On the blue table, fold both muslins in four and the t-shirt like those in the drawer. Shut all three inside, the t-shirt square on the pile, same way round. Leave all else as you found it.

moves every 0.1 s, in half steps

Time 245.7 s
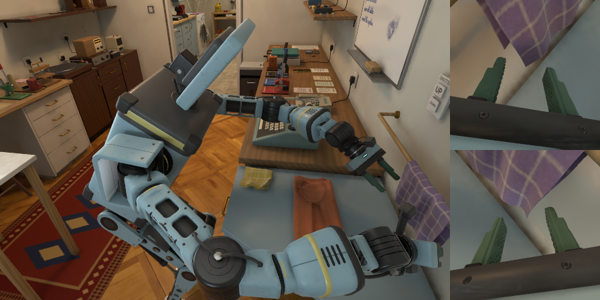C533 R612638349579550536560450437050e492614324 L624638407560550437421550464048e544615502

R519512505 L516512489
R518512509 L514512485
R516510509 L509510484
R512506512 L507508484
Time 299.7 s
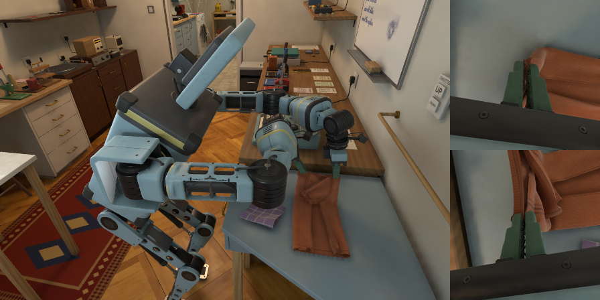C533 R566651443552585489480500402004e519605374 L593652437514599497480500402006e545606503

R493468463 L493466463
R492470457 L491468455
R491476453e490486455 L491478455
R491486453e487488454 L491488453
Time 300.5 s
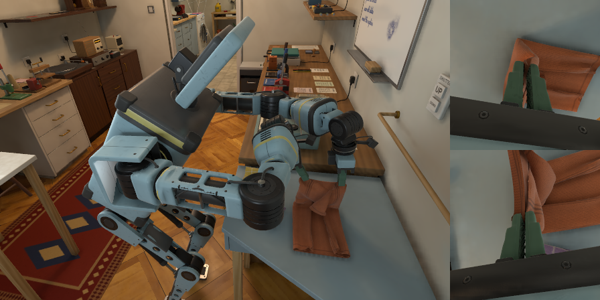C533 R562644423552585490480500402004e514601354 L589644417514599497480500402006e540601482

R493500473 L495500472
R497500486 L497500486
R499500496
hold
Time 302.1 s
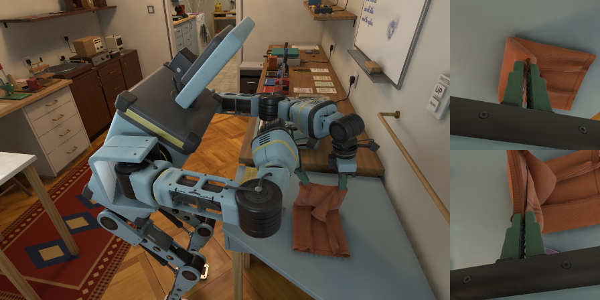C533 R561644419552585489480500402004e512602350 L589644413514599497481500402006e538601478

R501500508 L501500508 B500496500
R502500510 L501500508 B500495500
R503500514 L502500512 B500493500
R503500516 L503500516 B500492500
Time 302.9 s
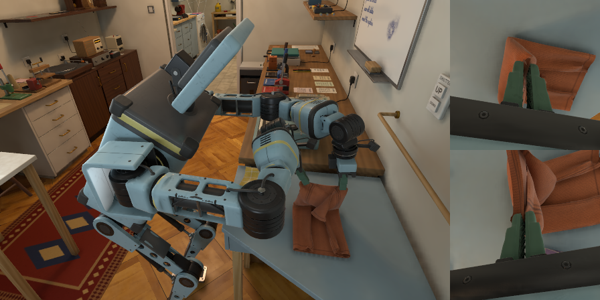C533 R561644419552585489480500402004e514602350 L589644413514599497481500402006e540601479

R505498526e506490519 L504500524 B500487500
R505500528 L505500526 B500486500
R503500528 L505500528 B500485500
R503502528 L506502529 B500485500
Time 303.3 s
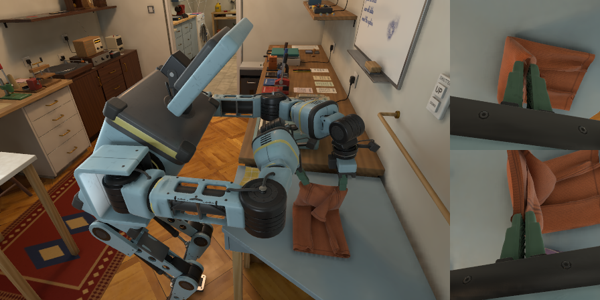C533 R561644419552585489480500402004e514601350 L589644413514599497481500402006e540601478

R506500529 L508500529 B500485500
R506500531 L506500529 B500484500
R506500531 L506500531 B500484500
R506500531 L506500531 B500484500
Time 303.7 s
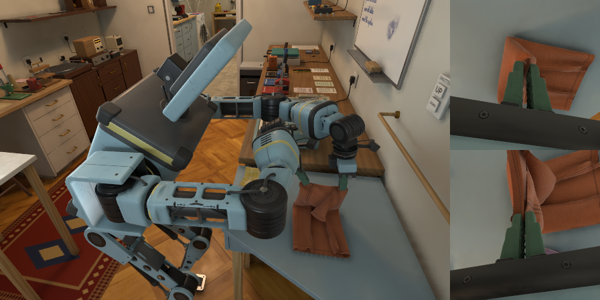C533 R561644419552585489480500402004e514601350 L589644412514599497481500402006e540601478

R506498531 L506500531 B500484500
R506498531 L506500533 B500483501
R506500529 L506500529 B500483501
R506500529 L505500528 B500484500
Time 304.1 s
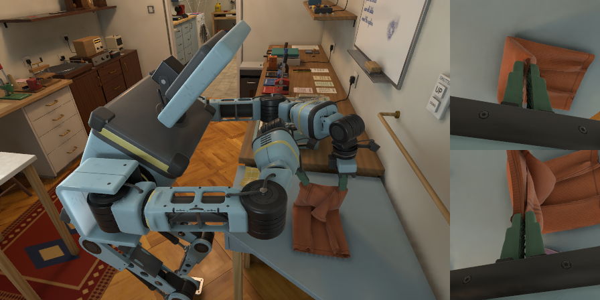C533 R561644419552585489480500402004e514602349 L589644412514599497481500402006e539602478

R505500529 L507500529 B500485500
R506500529e501492526 L507500529 B500485500
R505500528 L505500528 B500486500
R503498526 L505500526 B500486500
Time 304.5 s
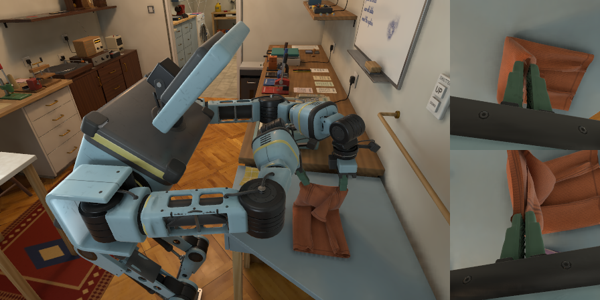C533 R561644418552585489480500402004e513601349 L589644412514599497481500402006e538603476

R503500526 L505500526 B500487500
R504500524 L504500524 B500488500
R504500522 L504500522 B500489500
R504500520 L504500520 B500490500
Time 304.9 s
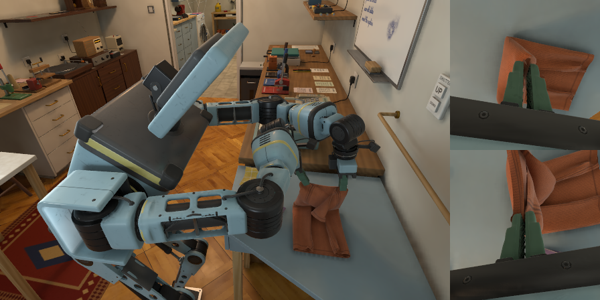C533 R561644418552585489480500402004e512601350 L589644412514599497481500402006e537603475

R503500516 L503500516 B500491500
R503500514 L503500514 B500492500
R503500514 L502500512 B500493500
R502500512 L502500512 B500495500
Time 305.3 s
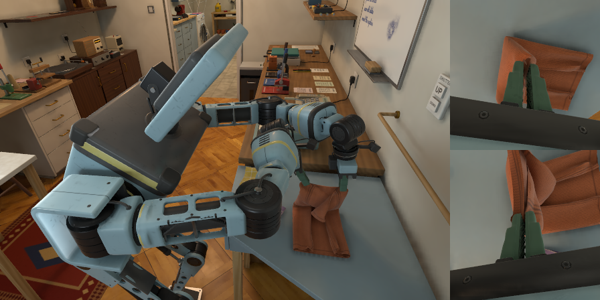C533 R561644418552585489481500402004e512601350 L588644412514599497481500402006e536603474

R501500508 L501500508 B500497500
L501500506 B500498500
hold
hold
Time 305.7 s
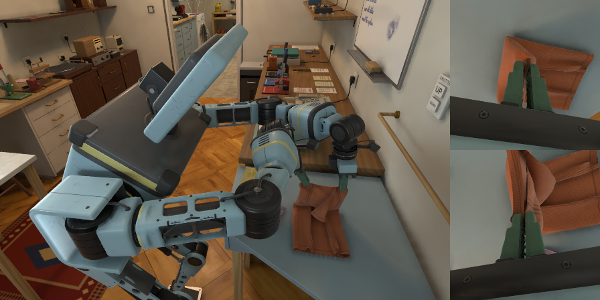C533 R561644418552585490481500402004e511601350 L588644412514599497481500402006e535603474

hold
hold
R499504492502500500500 L499504492502500500500e501508496
R497510484504500499500 L497510484504500499500
R496516476506500499500 L496514476506500499500
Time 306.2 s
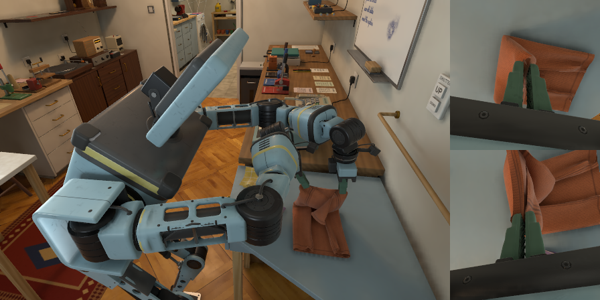C533 R561645416552585491481502402004e512603347 L588646410514599499481502402006e536605473

R495516472508500499500 L497514472507500497500
R494524469508500499500 L492524469510500498500
R494526467510500498500 L494526467510500498500
R492528467510500500500 L494528467510500498500
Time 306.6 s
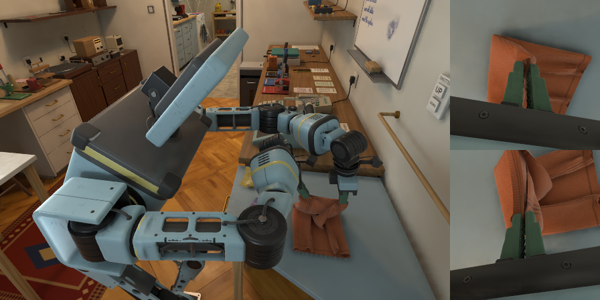C533 R559651409554584497481509402004e512608337 L587651403516599506481509402006e536606464

R494528467510500500500 L493526465510500498500
R494528467508500499500e493516452 L494528467508500499500
R494528467508500499500 L494530469508500499500
R494528469508500499500 L494528469507500497500
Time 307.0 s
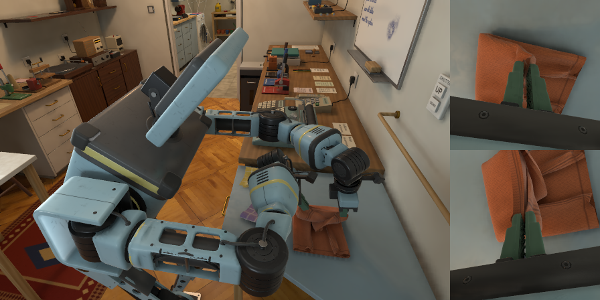C533 R558657401554584503481515403004e510612326 L585657395517598513481516403006e535608455

R494530469508500499500 L494528467506500497500
R492532469506500499500 L494530469506500499500
R493532471506500499500 L494532471506500499500
R495530472506500499500 L495532472506502499500
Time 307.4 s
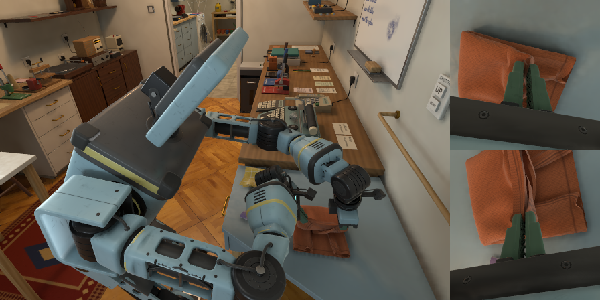C533 R556664395555583507481520404004e507618317 L584664388518597517481520404006e533611445

R495528474506500499500 L495528474506500499500
R496524480506500501500 L496520480506500497500
R497516486e490506479 L497516486
R497508494502500500500e496498491 L499510494
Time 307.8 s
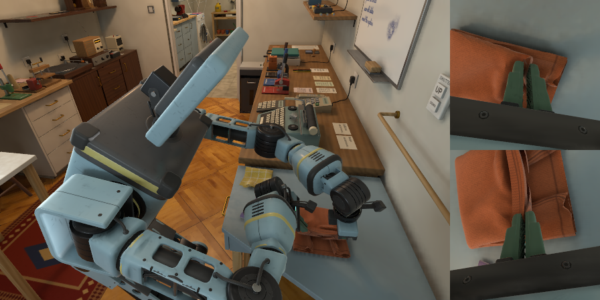C533 R556668391556583509481524405004e504621311 L583668385519596520481524405006e531613439

L500504498500500500500
R500500500
hold
hold
R500504498498500500500 L500504498498500500500
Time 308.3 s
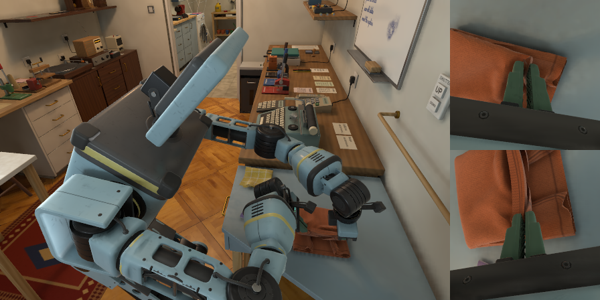C533 R556668391556582510481524405004e504621311 L583669385519596520481524405006e531613438

R499510494496500501500 L499508494496500501500
R499512494496500501500 L499510492496500501500
R499510494496500501500 L499510494496500501500
R499506496 L499506496
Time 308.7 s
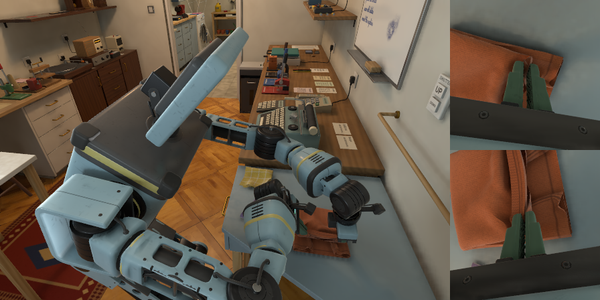C533 R555670390555583507481521404004e504621311 L583671383518597518481521404006e531615438

R500502498
hold
hold
hold
R499500496500500500510 L499500496500500500505
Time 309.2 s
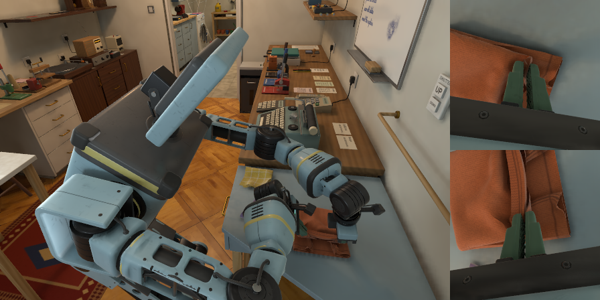C533 R555671389555583507481521404004e504621311 L583671383518597517481521404006e531615438

R499498494500500500514 L499500494500500500511
R499498492 L499498492
R499498492500500500505 L499498492500500500505
R499500492 L499498492
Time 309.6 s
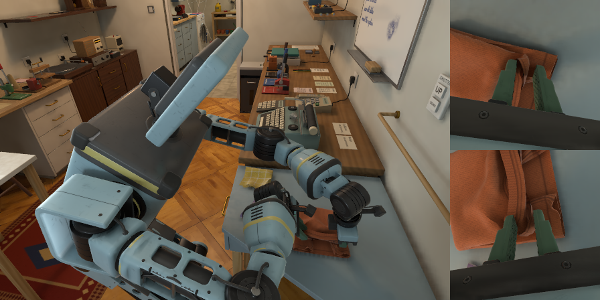C533 R555670388555583507481521404023e504621310 L582671381518597517481521404022e530615436

R499500494500500500506 L499500494500500500506
R499500494 L499500494
R499498492500500500506 L499498492500500500506
R499498492 L499498492
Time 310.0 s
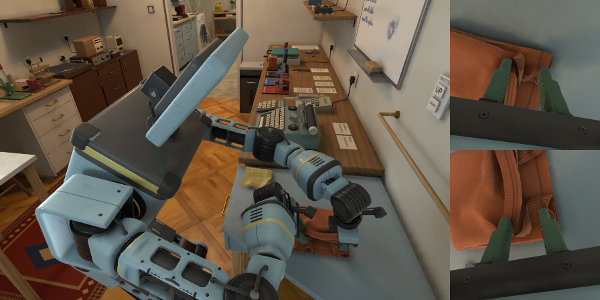C533 R555670386555583507481521404035e503621308 L582670380518597517481521404034e529615434

R499498492500500500505 L499498492500500500505
R499500492 L500500492
R499500494 L499498492
R499500496
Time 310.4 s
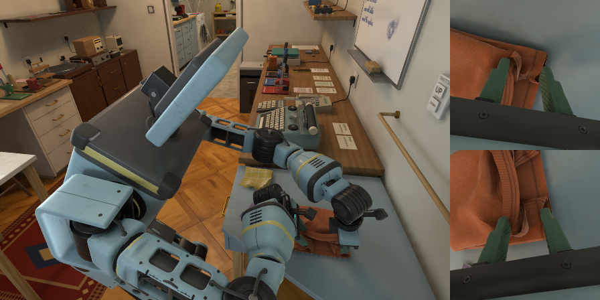C533 R554670384555583507481521404040e502621307 L582670378518597517481521404039e529614432

L500500500
hold
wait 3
R499498496498500500500 L499498496498500500500
R499494492496500501500 L499494492
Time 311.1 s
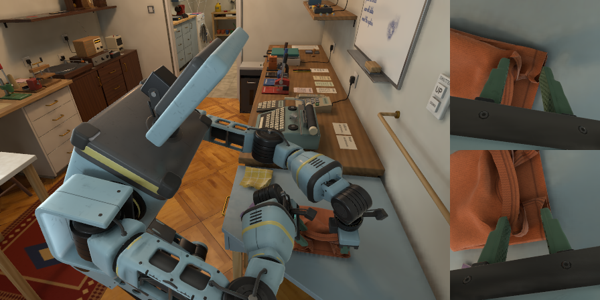C533 R554670384555583506481520404040e502621306 L582670378518597517481520404039e529614432

R498490488496500501500 L498490488496500501500
R497488484496500501500 L497488484494500501500
R497488482492500501500 L497488482492500501500
R499486482490500502500 L496486480490500502500
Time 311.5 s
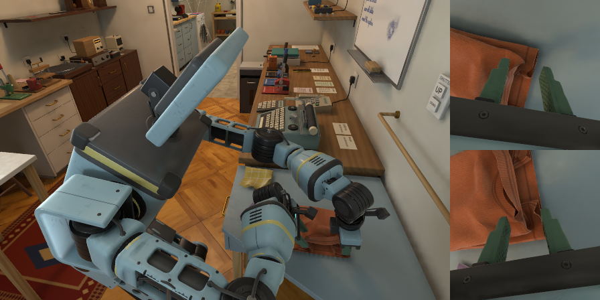C533 R553667381555584503481516403040e502619305 L581668375517598513481516403039e528613431

R497484482490500502500e502476498 L497484482490500502500
R497482482490500502500 L497482484492500501500
R497480486492500501500 L497482484492500501500
R498482488493500503500 L497482486492500501500
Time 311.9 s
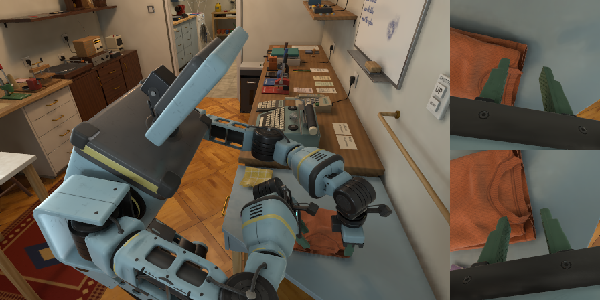C533 R553663377553584497481509402040e502614304 L580664371516599506481509402039e528612431

R500482488492500501500 L498480490492500501500
R499482492494500501500 L499482492494500501500
R499484494496500501500 L499486492494500501500
R499488496496500501500 L499490494e502488502
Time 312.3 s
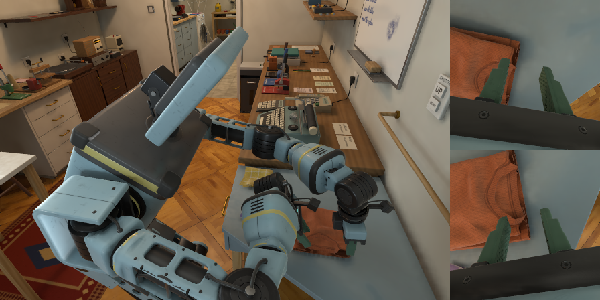C533 R553660375553585494481504402040e502612304 L580660369515599501481504402039e529610432

hold
L500498500
hold
hold
R500498500 L500498500
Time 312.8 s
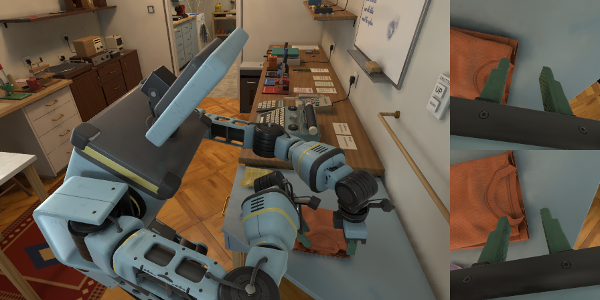C533 R552659375552585492481503402040e503611305 L580659368515599501481503402039e529609432

R500490500e496518501 L500488500e498504498
R500474500500500498500e491534504 L502472500e493502495
R502460498e489536508 L500460500500500498500e488494490
R502448500e488524512 L500448500e486482488
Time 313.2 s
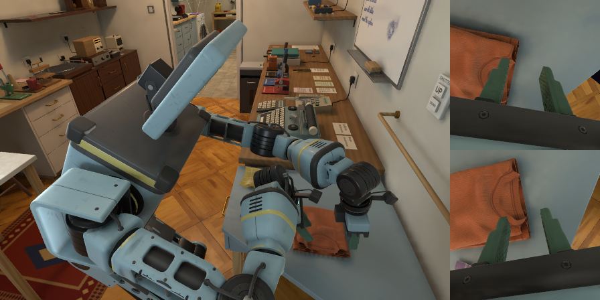C533 R553652375553585493481503402040e501616306 L580651368515599500481503402039e527608431

R500454500e488508514 L500454498e485474486
R500460500e490500512 L500460500e485470486
R502460500e488498514 L500460500e486468488
R502456500e489498516 L500458500e485466486
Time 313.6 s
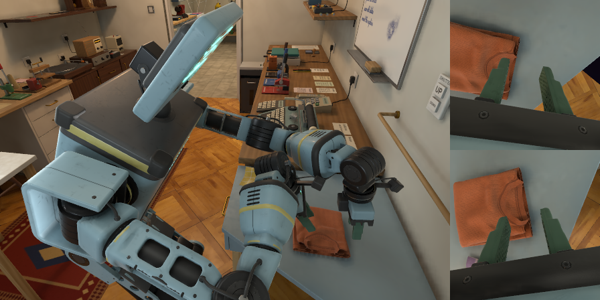C533 R553642375553585493481503402040e499617309 L580642369515599500481503402039e524602428

R500460500e487498517 L500460500e485466486
R498466500e485504519 L500466500e483468485
R500476500e480510522 L500476500e481470483
Re480522522 L498494498500500502500e483484485
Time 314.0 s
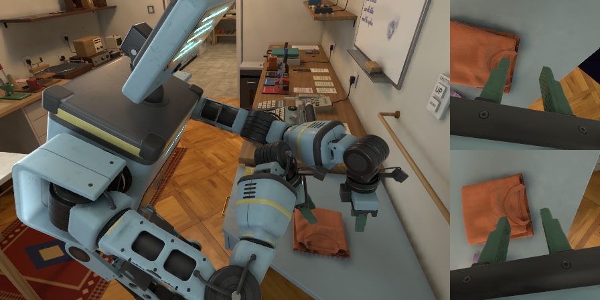C533 R553635375553585493481503402040e495618313 L580635368515599500481503402039e521594425

R500502500 Le490498492
hold
hold
hold
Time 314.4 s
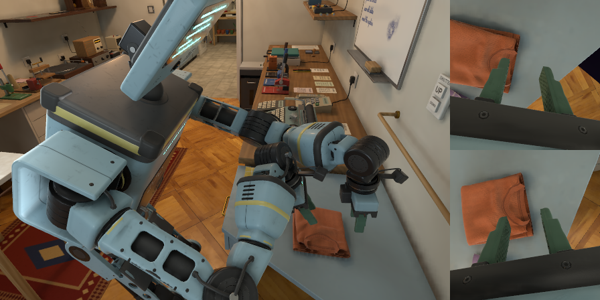C533 R553636375553585493481503402040e494620314 L580636368514599500481503402039e519594424

R494498513503502504500 L499498506500506500500
R489502527507504505500 L500500512500512502500
R483506542509504506500e507504525 L499502516502518502500
R479508551512504508506e513492524 L497500519503524504510
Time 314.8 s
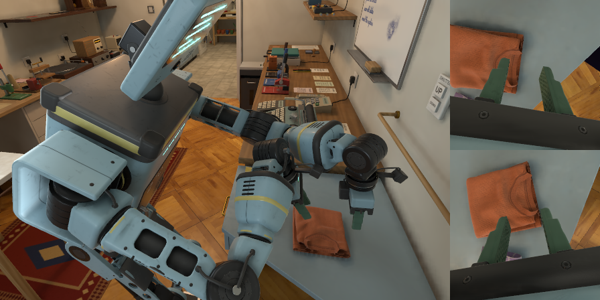C533 R550637382549587496478508403040e495621318 L580636371514599500470504405040e521597426

R476508555512504510500e516480521 L496502523501528504500
R474510558514504512500e518474519 L497504525501528504500
R474514558515506514500e514482520 L496504523503528504500
R476516555515506514500e507500527 L494504523503530506509
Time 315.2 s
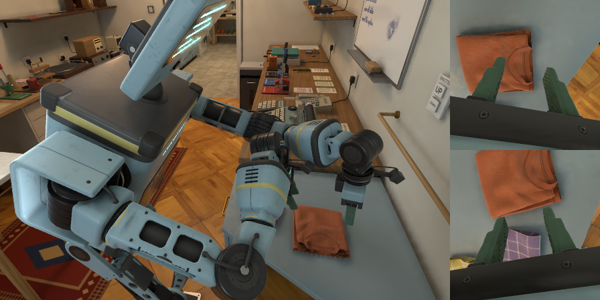C533 R544639394541591503473516405046e499617323 L579637376510599499450504414056e523600433

R477516553514504512500 L495504525503530504500
R479516549514504512508 L495506525503528504500
R478516547516506511500 L496508523503528506500
R480518544516506511500 L496506523501530506509
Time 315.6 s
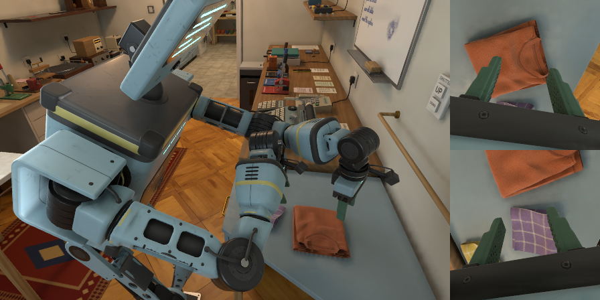C533 R539643405533593513467524409054e498621330 L578638382507600498431503427065e525603438

R481522540514506512500 L494506523501530504500
R481520540514504512500 L494508523503530504500
R482520536514504510500 L496510523503530504500
R484522532514506510508 L496508523503528504509
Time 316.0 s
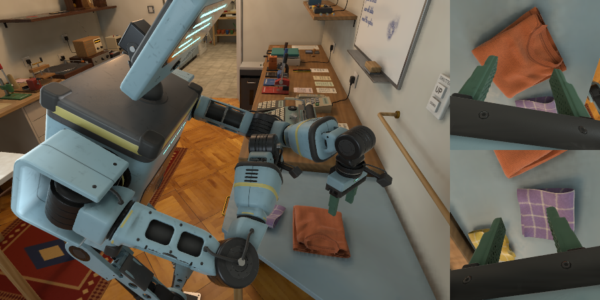C533 R535648414526594522462531413054e496626335 L577640387504600499416502446074e526606443

R485522529514506512500 L494508523503528504500
R485522527514504512500 L494508523503530504500
R486524523514504510500 L494508523501530504500
R487524519514504508500 L494510521501530504509
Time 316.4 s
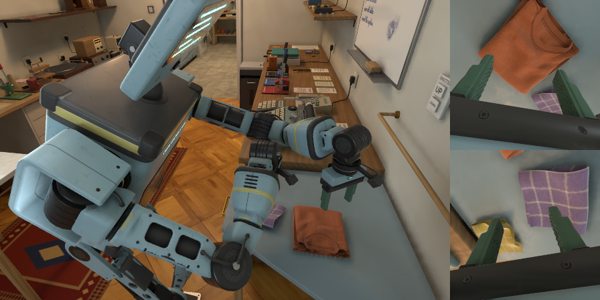C533 R532653419519593531456537418062e493631337 L575642393501600499406501466083e527608448

R489524516511502504500e487518496 L494512523502528502500
R490526514508500499500e489516494 L494510521500528502500e506502531
R492528514507500495500 L494512523500530502500e509496537
R494532513507500497500 L496512521500530500509e504500534
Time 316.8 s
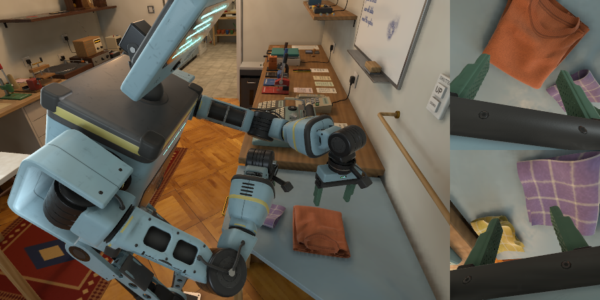C533 R531658422520591536456542421062e490636337 L574644397500600500401500485085e528609455

R494534511507500497500 L494516521500530500500
R494536509507500495500 L494516521500528500500
R495536507507500497500 L493516520500528500500
R497532505506500497503 L495514517500526500505
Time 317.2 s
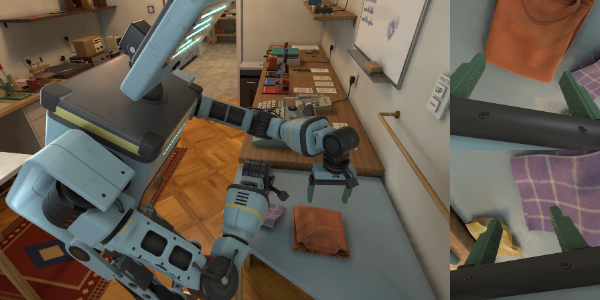C533 R529667425523588542457548424063e485641335 L573648402501600500401501511099e528611461

R498526502504500497500 L496512513500520500500
R498520500504500497500 L498508511500514500500
R498510500 L497504507
hold
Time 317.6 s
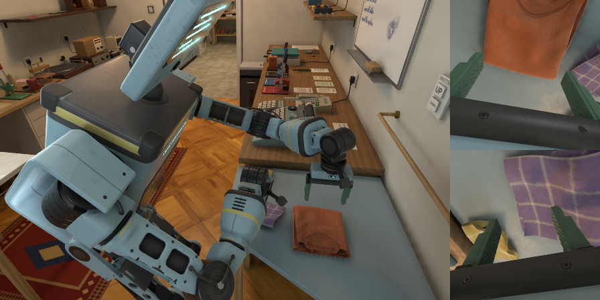C533 R529671425524587543458550424065e482643334 L572649404501600500402501519099e527612464

hold
hold
R500504500
R500510500
R500512500
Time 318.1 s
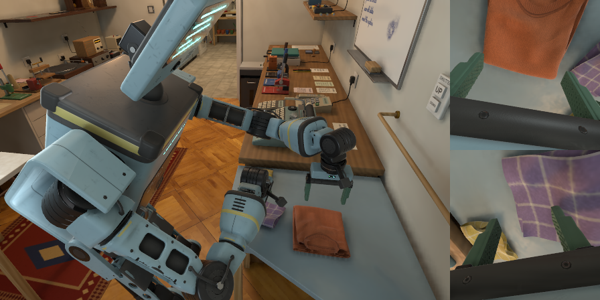C533 R529672425524587544457550424065e482644334 L572649404501600500402501519099e527612464

R500512500
hold
hold
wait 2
R502502500
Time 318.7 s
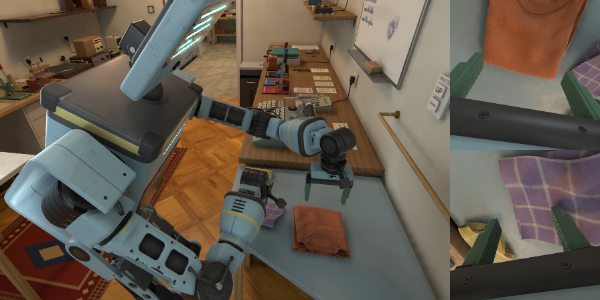C533 R529673425524587543457550424065e481644334 L572649404501600500402501519099e527612464

R502506500
hold
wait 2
R500504500
R500506500
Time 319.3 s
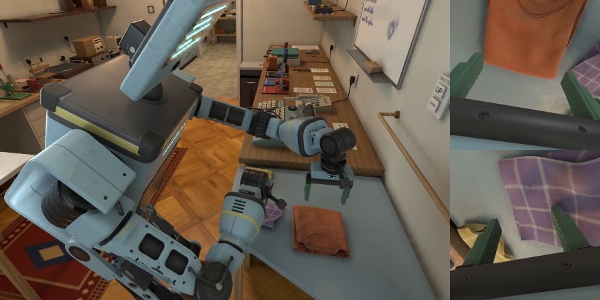C533 R529674425524587543458550424065e481644334 L572649404501600500402501519099e527612464

hold
R500506500
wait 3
R497506494
R496506489
R492506479
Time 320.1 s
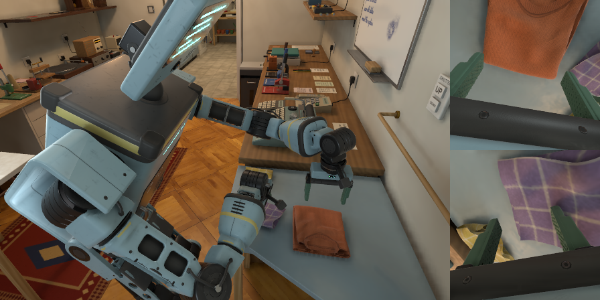C533 R528674424524587544458550424064e481645333 L572649404501600500402501519099e527612464

R489506472e493502471
R486504468
R486504466
R486506466
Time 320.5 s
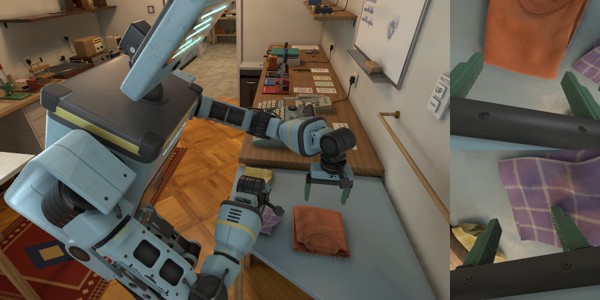C533 R526674417525586544458550425064e479645327 L572649404501600500402501519099e527612464

R487506466
R487504466
R486504466
R486506466
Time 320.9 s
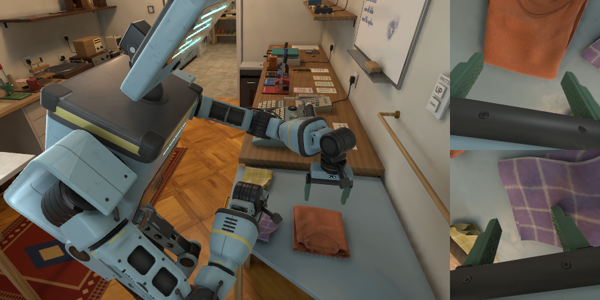C533 R523674410525586544458550425064e475646320 L572649404501600500402501519099e527612464

R486506466
R486504466
R486504466e486494466
R487506466
